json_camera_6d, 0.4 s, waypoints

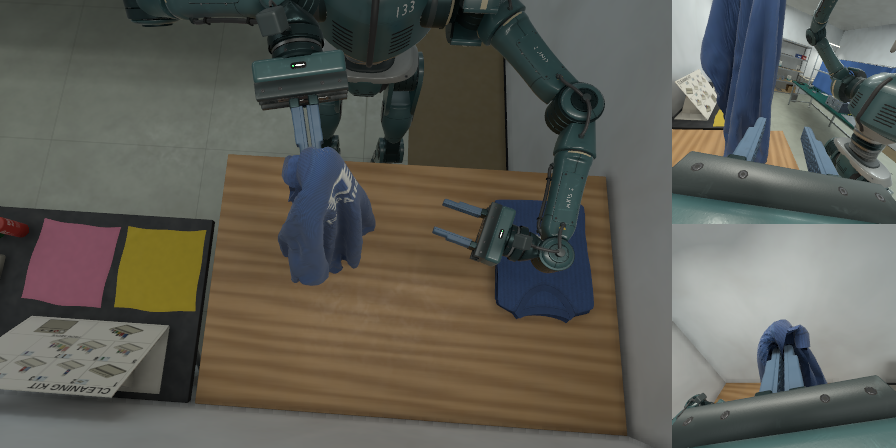R -30 -82 498, 14 99 -1, -99 14 -1, 4. L 214 -12 794, -92 -34 19, 38 -91 18, 50. Base. Camera 2018, -1 -22 -98
{"right": {"position": [-0.030, -0.082, 0.498], "rotation": [0.011, -0.007, -1.000, -0.990, 0.138, -0.012], "gripper": 0.004}, "left": {"position": [0.214, -0.012, 0.794], "rotation": [-0.110, -0.242, -0.964, 0.378, -0.907, 0.184], "gripper": 0.050}, "base": [0.000, 0.000, 0.000]}

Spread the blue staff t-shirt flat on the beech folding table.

{"right": {"position": [-0.033, -0.082, 0.499], "rotation": [-0.026, -0.200, -0.979, -0.949, 0.312, -0.039], "gripper": 0.001}, "left": {"position": [0.213, -0.012, 0.794], "rotation": [-0.110, -0.242, -0.964, 0.378, -0.907, 0.184], "gripper": 0.050}, "base": [0.000, 0.000, 0.000]}
